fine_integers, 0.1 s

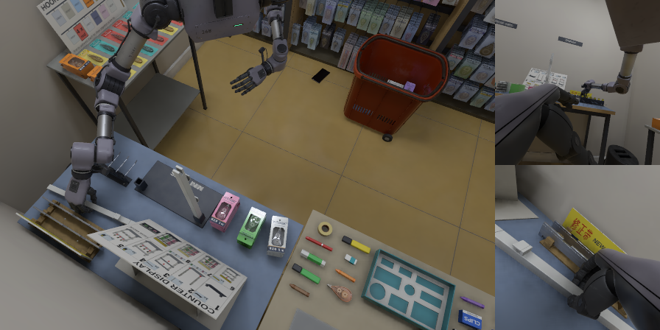R 496 -647 19, 7 -5 -100, 79 -61 8, 14, tips 15 32 124, 22 60 125, 5 61 125, -12 60 121, -31 60 109. L 81 39 53, -16 -87 -46, -76 41 -50, 96, tips 15 12 123, 26 -105 124, 5 -106 125, -16 -106 122, -40 -102 103. Base. Camera 1053 -193 1072, -46 13 -88, 29 96 -1
49553,-64716,1877,27557,13511,576,1390,1495,3159,12374,2166,6048,12459,500,6052,12485,-1196,6031,12133,-3082,6020,10931,8105,3866,5308,8749,-21105,11641,9600,1505,1197,12309,2592,-10542,12444,500,-10619,12530,-1612,-10634,12168,-3972,-10202,10318,0,0,0

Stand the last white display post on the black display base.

49554,-64717,1977,27576,13452,581,13,1925,6691,10668,1987,4188,11701,500,5068,12070,-1195,5484,11977,-3179,5803,10924,8134,3870,5314,8748,-21105,11641,9600,1500,1195,12309,2592,-10541,12444,500,-10617,12530,-1612,-10633,12168,-3972,-10201,10319,1,3,0
